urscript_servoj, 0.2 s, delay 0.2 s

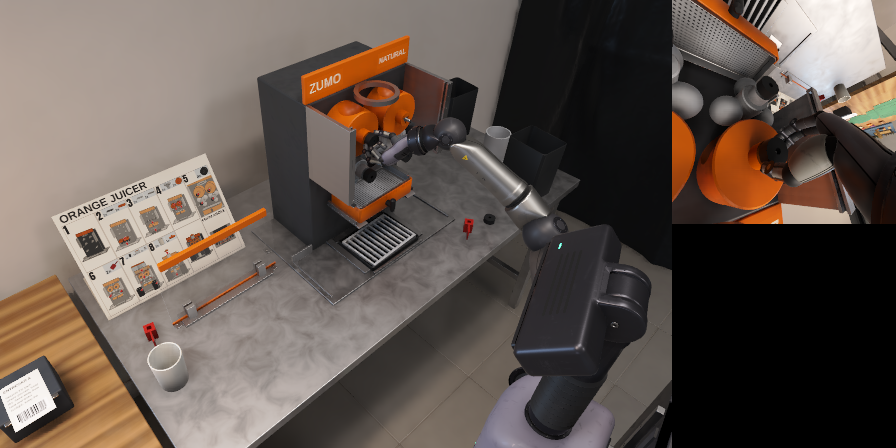R joints 117 62 95 70 101 59 40, 643 -356 1125, 99 -16 0, 11 66 -75, 27, tips 14 17 104, 20 56 105, 5 55 105, -9 36 47. Torso joints 606. Base. Camera 80 476 1775, 47 -57 -68, -78 -63 0
servoj([2.0435, 1.0741, 1.6604, 1.2133, 1.7553, 1.0266, 0.7010])
rq_move(171)
set_thumb([0.014, 0.017, 0.104])
set_index([0.020, 0.056, 0.105])
set_middle([0.005, 0.055, 0.105])
set_ring([-0.009, 0.036, 0.047])
set_torso([0.606])
set_base([0.000, 0.000, 0.0000])

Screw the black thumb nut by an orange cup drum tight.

servoj([1.8054, 1.1934, 1.8469, 1.2685, 2.1583, 0.7020, 0.8924])
rq_move(218)
set_thumb([0.018, 0.045, 0.094])
set_index([0.018, 0.041, 0.100])
set_middle([0.005, 0.042, 0.100])
set_base([0.000, 0.000, -0.0002])
